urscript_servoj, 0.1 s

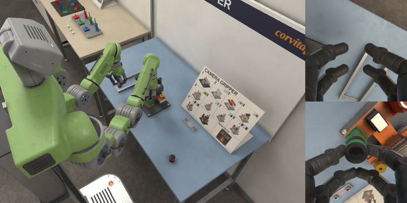R joints -37 42 21 48 122 144 111, 544 147 156, 0 -1 -100, 66 75 0, 24, tips 19 -19 147, 18 21 146, -18 5 142, -18 -5 142. L joints 24 -26 86 54 116 152 26, 432 358 142, 0 0 -100, -41 91 0, 22, tips 19 19 147, 18 -19 147, -18 -19 146, -18 19 147. Torso joints 768. Base. Camera 68 -619 1174, 34 55 -77, 84 -54 -1
servoj([-0.6435, 0.7268, 0.3678, 0.8410, 2.1373, 2.5132, 1.9394]) # right
rq_move(206) # right
set_thumb([0.019, -0.019, 0.147]) # right
set_index([0.018, 0.021, 0.146]) # right
set_middle([-0.018, 0.005, 0.142]) # right
set_ring([-0.018, -0.005, 0.142]) # right
servoj([0.4250, -0.4471, 1.4998, 0.9474, 2.0304, 2.6540, 0.4540]) # left
rq_move(210) # left
set_thumb([0.019, 0.019, 0.147]) # left
set_index([0.018, -0.019, 0.147]) # left
set_middle([-0.018, -0.019, 0.146]) # left
set_ring([-0.018, 0.019, 0.147]) # left
set_torso([0.768])
set_base([0.000, 0.000, 0.0000])

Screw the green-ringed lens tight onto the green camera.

servoj([-0.6375, 0.7230, 0.3556, 0.8639, 2.1428, 2.5211, 2.0187]) # right
rq_move(236) # right
set_thumb([0.018, 0.010, 0.132]) # right
set_index([0.018, -0.017, 0.126]) # right
set_middle([-0.018, -0.018, 0.127]) # right
set_ring([-0.018, 0.018, 0.127]) # right
servoj([0.4256, -0.4451, 1.4982, 0.9465, 2.0312, 2.6533, 0.4539]) # left
set_middle([-0.018, -0.019, 0.147]) # left
set_ring([-0.018, 0.020, 0.146]) # left
set_base([0.000, 0.000, -0.0003])
